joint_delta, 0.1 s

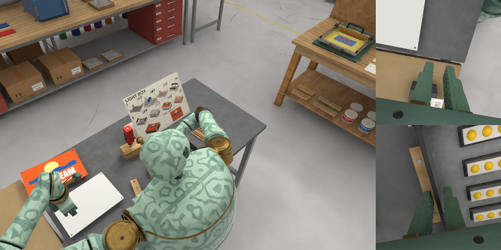R joints 76 40 -110 120 -144 84 64, 325 -156 45, 0 0 -100, -2 -100 0, 15. L joints 120 75 -104 134 -109 110 -69, 318 290 308, -4 -8 -100, -100 4 3, 15. Torso joints 393. Base. Camera -282 346 1305, 45 -52 -73, -72 -70 5

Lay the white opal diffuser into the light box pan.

R500500500501500500500500 L514497494501458540495500 B500500500
